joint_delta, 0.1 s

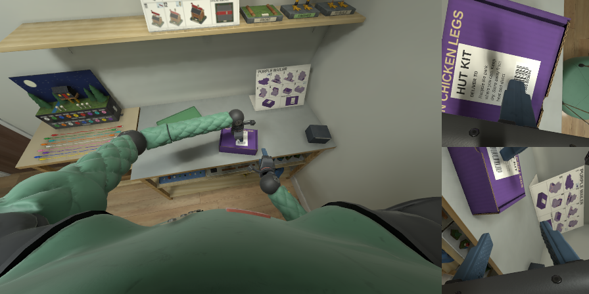R joints -27 29 -20 130 -37 -47 -31, 501 -249 154, 90 -10 -42, 42 -5 91, 66. L joints 49 17 -81 93 57 -74 -25, 646 -153 103, -2 -26 -97, -99 12 -1, 0. Torso joints 944. Base. Camera 129 -5 888, 51 -2 -86, -3 -100 0

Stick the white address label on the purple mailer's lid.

R500500500499500500500500 L491500495496492508499500 B500500500
